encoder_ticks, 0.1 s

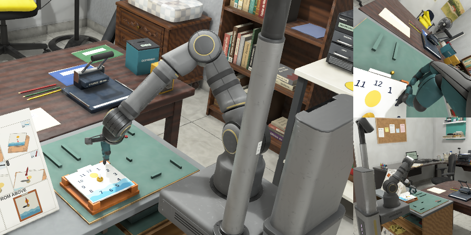R joints 11 42 53 119 88 -61 -51, 442 167 79, 0 0 -100, 88 -48 0, 2, tips 15 28 91, 15 48 92, 5 37 55. Torso joints 532. Base. Camera -593 960 974, 60 -63 -49, -68 -73 10
2177,2529,2651,3404,3044,1351,1468,2,15,28,91,15,48,92,5,37,55,532,0,0,2048

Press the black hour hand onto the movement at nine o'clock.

2071,2595,2648,3298,3183,1176,1626,1,15,32,89,16,45,91,5,37,55,532,0,0,2048
